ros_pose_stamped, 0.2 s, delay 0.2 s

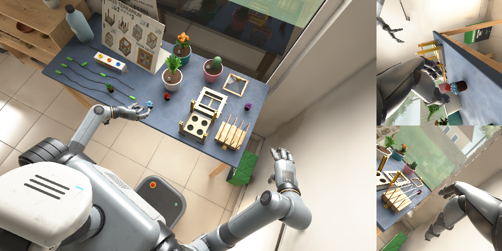R 512 -330 1161, 31 6 -95, 85 43 30, 96, tips 17 -13 122, 29 106 123, 6 107 125, -18 107 121. L 432 325 935, 88 6 -47, -9 99 -4, 57, tips 17 -10 124, 27 -83 125, 6 -83 125, -13 -40 67. Base. Camera 209 -131 1924, 28 19 -94, 62 -79 3
right_pose: {position: {x: 0.5123, y: -0.3299, z: 1.1605}, orientation: {x: 0.522, y: 0.838, z: 0.108, w: 0.119}}
right_gripper: {position: 0.0960}
right_thumb: {thumb_x: 0.0169, thumb_y: -0.0128, thumb_z: 0.1219}
right_index: {index_x: 0.0291, index_y: 0.1061, index_z: 0.1235}
right_middle: {middle_x: 0.0056, middle_y: 0.1071, middle_z: 0.1246}
right_ring: {ring_x: -0.0180, ring_y: 0.1069, ring_z: 0.1211}
left_pose: {position: {x: 0.4317, y: 0.3245, z: 0.9348}, orientation: {x: -0.050, y: 0.856, z: 0.006, w: 0.515}}
left_gripper: {position: 0.0573}
left_thumb: {thumb_x: 0.0172, thumb_y: -0.0096, thumb_z: 0.1240}
left_index: {index_x: 0.0269, index_y: -0.0833, index_z: 0.1245}
left_middle: {middle_x: 0.0056, middle_y: -0.0835, middle_z: 0.1248}
left_ring: {ring_x: -0.0131, ring_y: -0.0400, ring_z: 0.0669}
base: {forward: 0.0000, left: 0.0000, turn_left: 0.000}

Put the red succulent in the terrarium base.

right_pose: {position: {x: 0.5125, y: -0.3299, z: 1.1604}, orientation: {x: 0.522, y: 0.838, z: 0.108, w: 0.119}}
right_thumb: {thumb_x: 0.0168, thumb_y: -0.0127, thumb_z: 0.1219}
right_index: {index_x: 0.0291, index_y: 0.1059, index_z: 0.1235}
right_middle: {middle_x: 0.0056, middle_y: 0.1070, middle_z: 0.1246}
right_ring: {ring_x: -0.0180, ring_y: 0.1068, ring_z: 0.1211}
left_pose: {position: {x: 0.4814, y: 0.3114, z: 0.9535}, orientation: {x: -0.044, y: 0.937, z: 0.006, w: 0.346}}
left_gripper: {position: 0.0482}
left_thumb: {thumb_x: 0.0172, thumb_y: -0.0141, thumb_z: 0.1235}
left_index: {index_x: 0.0266, index_y: -0.0791, index_z: 0.1245}
left_middle: {middle_x: 0.0056, middle_y: -0.0792, middle_z: 0.1243}
left_ring: {ring_x: -0.0132, ring_y: -0.0399, ring_z: 0.0671}
base: {forward: -0.0001, left: 0.0000, turn_left: 0.000}
